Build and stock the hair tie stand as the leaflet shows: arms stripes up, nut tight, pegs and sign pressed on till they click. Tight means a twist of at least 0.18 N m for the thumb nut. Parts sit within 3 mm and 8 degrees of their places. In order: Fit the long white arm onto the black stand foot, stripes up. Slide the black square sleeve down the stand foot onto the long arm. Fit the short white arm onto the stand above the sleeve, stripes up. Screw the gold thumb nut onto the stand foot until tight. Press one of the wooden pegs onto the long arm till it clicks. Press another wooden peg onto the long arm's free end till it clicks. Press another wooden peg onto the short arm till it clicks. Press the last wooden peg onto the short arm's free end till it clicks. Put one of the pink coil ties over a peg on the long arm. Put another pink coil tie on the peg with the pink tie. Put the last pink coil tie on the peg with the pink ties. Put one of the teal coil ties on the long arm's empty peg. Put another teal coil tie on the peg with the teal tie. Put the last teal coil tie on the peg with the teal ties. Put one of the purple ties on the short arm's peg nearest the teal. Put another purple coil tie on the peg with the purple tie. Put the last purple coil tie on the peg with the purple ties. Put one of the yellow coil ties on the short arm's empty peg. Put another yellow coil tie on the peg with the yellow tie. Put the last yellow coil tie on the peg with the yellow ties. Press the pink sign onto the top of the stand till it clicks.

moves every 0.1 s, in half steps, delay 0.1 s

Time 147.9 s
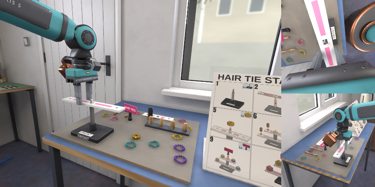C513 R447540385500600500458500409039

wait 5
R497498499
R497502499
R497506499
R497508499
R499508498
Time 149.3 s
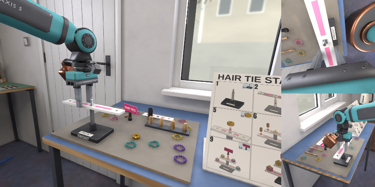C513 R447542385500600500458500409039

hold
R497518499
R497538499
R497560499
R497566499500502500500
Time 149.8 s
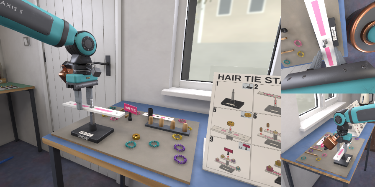C513 R447546385500600500458500409039

R497564499
R497558499
R499546498
R499534498
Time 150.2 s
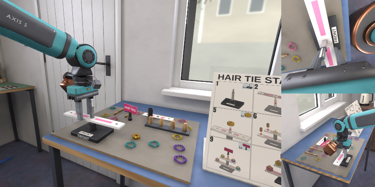C513 R447556385500600500458500409039

R497520499
hold
hold
hold
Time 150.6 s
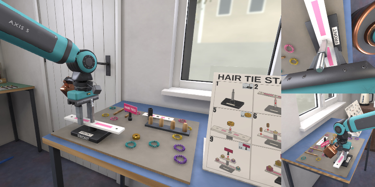C513 R447560385500600500458500409039

R499498498500500500500
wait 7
R499498498500500500513
hold
hold
hold
R497492499
R497470499
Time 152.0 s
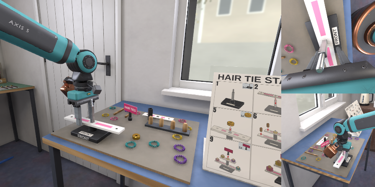C513 R447560384500600500458500409052

R497442499
R500412500
R500394500
R505386502500498500500
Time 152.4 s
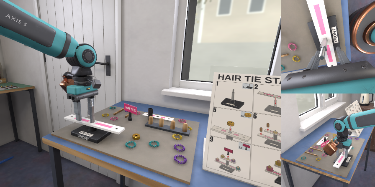C513 R447553385500600500458500409052

R514388507500496500482
R536400516500490500500
R558420526500486500500
R586446541500478500500
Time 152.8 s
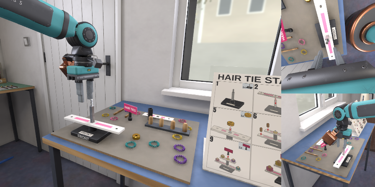C513 R449536386500600500459500409034

R608470552500474500500
R624494560500470500500
R629510561500468500500
R629524562500466500500
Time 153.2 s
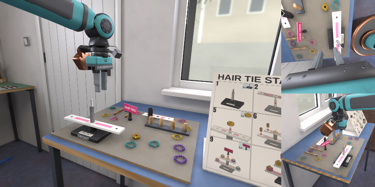C513 R464529393500600500472500404034

R629532560500466498500
R627540562500468498500
R625546561500468498500
R623552559500470498500
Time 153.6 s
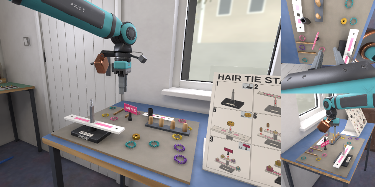C513 R485534403499600500490500401034

R618554556500470498500
R607552552502474498500
R591546544502476498500
R572538534502482500500
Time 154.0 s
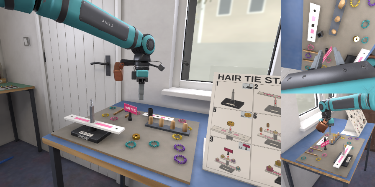C513 R504542412500600500506500400034

R552532525500486500500
R530528516
R515524508500496498500
R504516503
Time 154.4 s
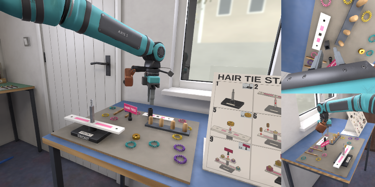C513 R514548417499600500515500401034

hold
hold
hold
R498498500
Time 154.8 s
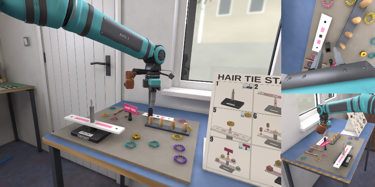C513 R515551418500600500515500401034

R494510499500502500500
R492526499500504500500
R492542499
R494550499
R496548499
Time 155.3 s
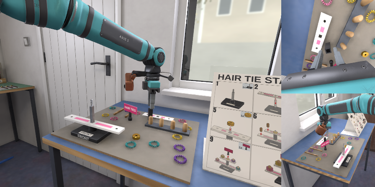C513 R514554418500600500514500401034

R498538500
R496524497
hold
hold
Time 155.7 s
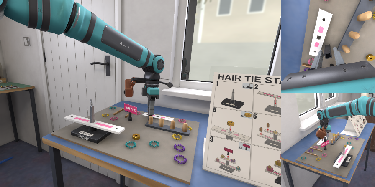C513 R514561418500600500514500401034

R498498500
hold
hold
R498496500500500500466
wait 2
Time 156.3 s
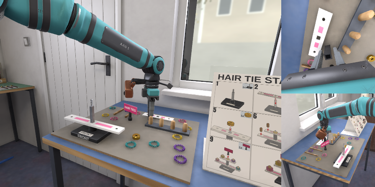C513 R514562418500600500514500401026

hold
R498484498
R496458497
R487424492500504500500
R470396482500508498500
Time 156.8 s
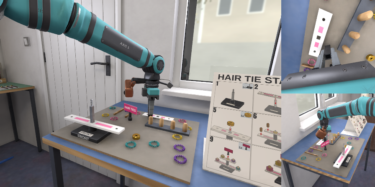C513 R514560417500600500514500401019

R448384469500514500500
R429384455500520500500
R411396445500524500500
R398410438500528500500
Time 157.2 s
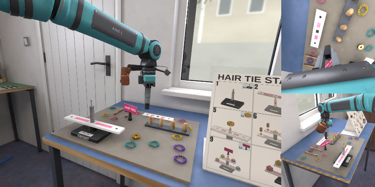C513 R508544414500600500507500400019

R391424432500530500500
R384434428500530500500
R381442426500532500500
R378450423500532500500
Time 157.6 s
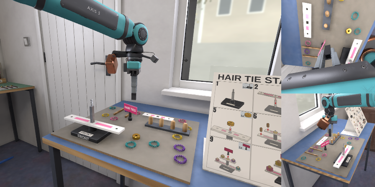C513 R492531404500600500492500400019

R378458424500534502500
R378466423498534502500
R385472429498532502500
R396478435500528500500
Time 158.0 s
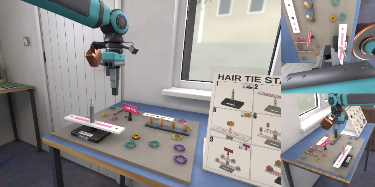C513 R473524392500600500474500403019

R412486446500522500500
R433494456500518500500
R454504471
R474514485
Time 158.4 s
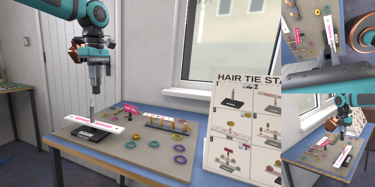C513 R458522383501600500461500408019

R488516492
hold
hold
hold
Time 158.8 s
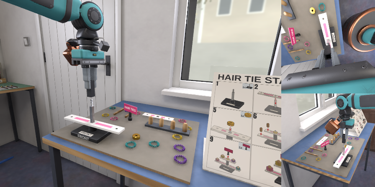C513 R455524381500600500459500409019

hold
R499506498
R499516498
R499528498
R499536498
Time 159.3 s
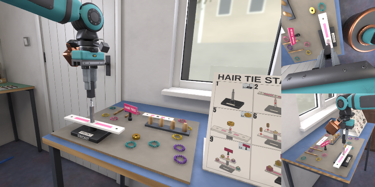C513 R455525381500600500459500409019

R499534498
R499528498
R499516498
hold
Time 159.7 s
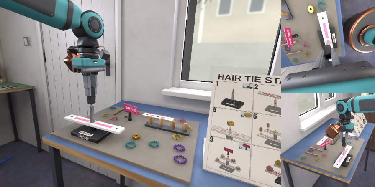C513 R456531381500600500459500409019

hold
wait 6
R497500499
R498504501
R498506501
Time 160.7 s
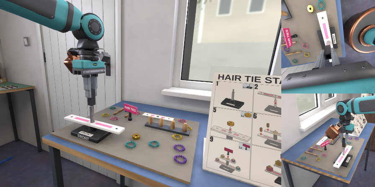C513 R456532381500600500459500409019

R498508501
R499508498
R499508498
R499506498
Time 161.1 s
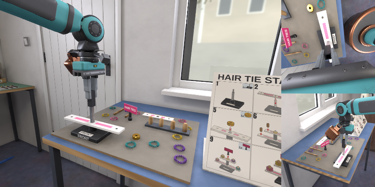C513 R455534381500600500459500409019

hold
R497500499
hold
hold
R499516498
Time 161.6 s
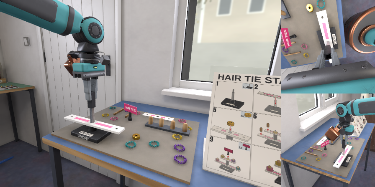C513 R455535381500600500459500409019

R499534498501502502500
R499554498
R497560499
R497556499
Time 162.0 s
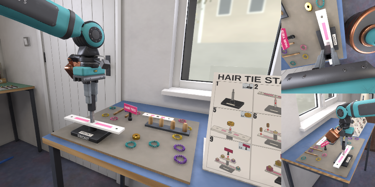C513 R456539381500600500458500409019

R497550499
R497540499
R497528499
R497516499
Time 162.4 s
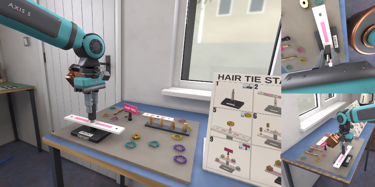C513 R456548381500600500458500409019

hold
hold
hold
R497498499500500500513
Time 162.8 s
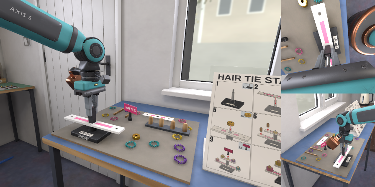C513 R455550381500600500458500409019

hold
R499498498
hold
R499484498
R499460498
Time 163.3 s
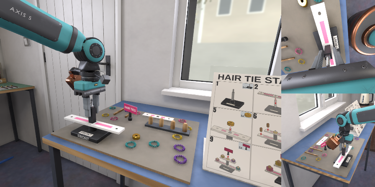C513 R455550381500600500458500409032

R501430502
R506404504
R518396514500500500522
R535398528
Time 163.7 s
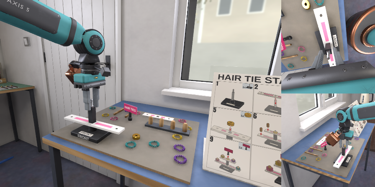C513 R456542381500600500458500409032

R559414545
R580434562
R598456573
R609476582
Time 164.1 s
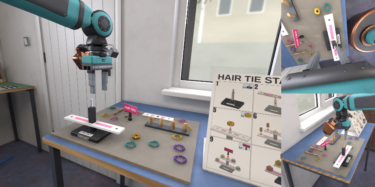C513 R463527387500600500458500409054

R613494586
R614510588
R612524587
R611536585
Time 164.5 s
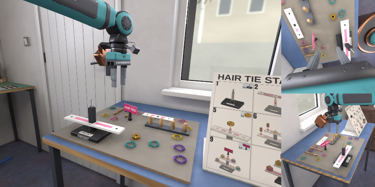C513 R481525400499600500458499409054

R607546582
R604556579
R598566576
R592578574
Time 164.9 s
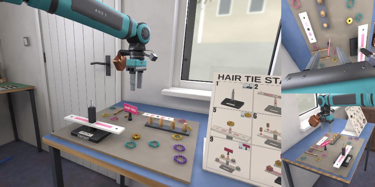C513 R498532414499600500458499409054

R582590565501502497500
R571600557
R553600541
R536594529
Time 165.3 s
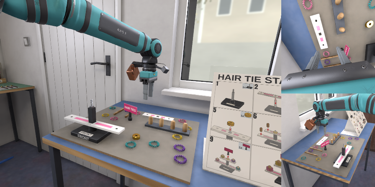C513 R512546425499600499457499410054

R520578515
R508560507
R503538501
hold
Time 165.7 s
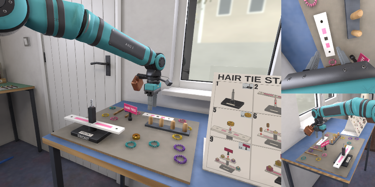C513 R517559429500600500457500410054

hold
hold
hold
R497516499
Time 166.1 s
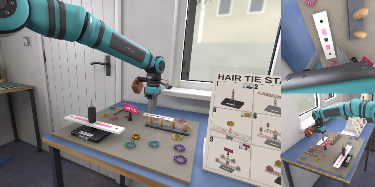C513 R517562428500600500457500410054

R496532500
R495542498
R495538498
R496524497
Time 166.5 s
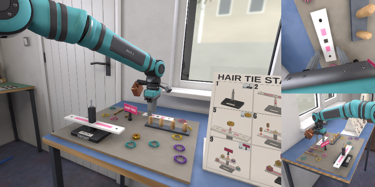C513 R517567429500600500457500410054

hold
hold
hold
hold
R497498499500498500460
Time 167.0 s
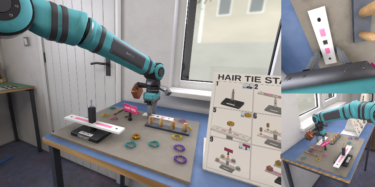C513 R517570428500600500457500410054

R497498499500498500460
R497498499500500500460
R497498499500500500490
R495484498500500500490
R492458497500500500490
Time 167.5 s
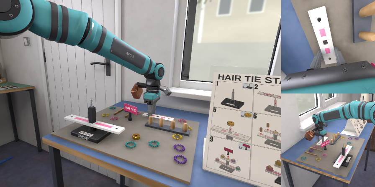C513 R517570428500600500457500410039

R479428488
R462402476
R439392460
R421394449
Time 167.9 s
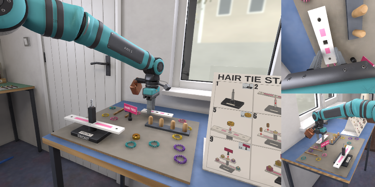C513 R515562427500600500457500410039

R406404441
R394418435
R388428431
R385436428
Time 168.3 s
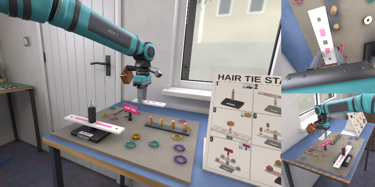C513 R501546419500600500457500410039

R384444426
R381450425
R380456424
R378460423
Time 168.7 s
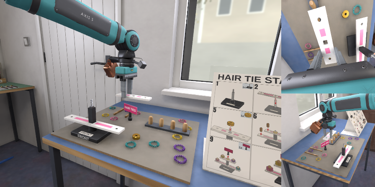C513 R483537407500600500457500410039

R378466422
R378470424500498500500
R386476427
R399480434
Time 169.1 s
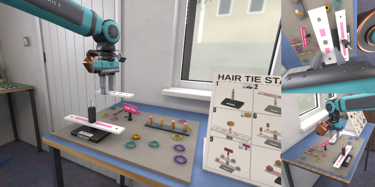C513 R465532396500600500458500409039

R416486446
R435492459
R456502472
R475512485
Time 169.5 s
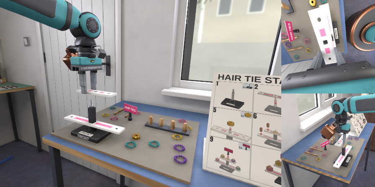C513 R450530386501600500458500409039

R490516492
R497512497
hold
hold
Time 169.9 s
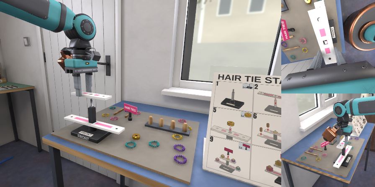C513 R447532385500600500458500409039

hold
R501506497
R501514497
R501528497500502500500
R501536497
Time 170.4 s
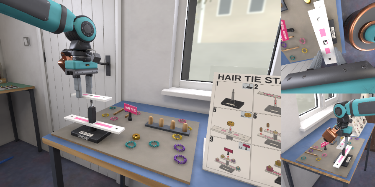C513 R448534385500600500458500409039

R499536498
R499528498
R499516498
hold
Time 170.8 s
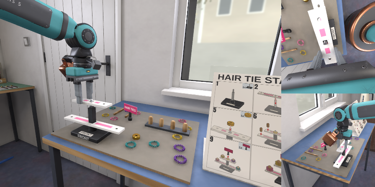C513 R448539385500600500457500410039

hold
hold
R497498499
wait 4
R499500498
R499502498
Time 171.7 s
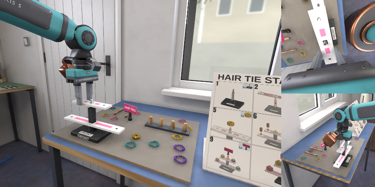C513 R448540384500600500457500410039

R499506498
R499508498
R499508498
R499508498
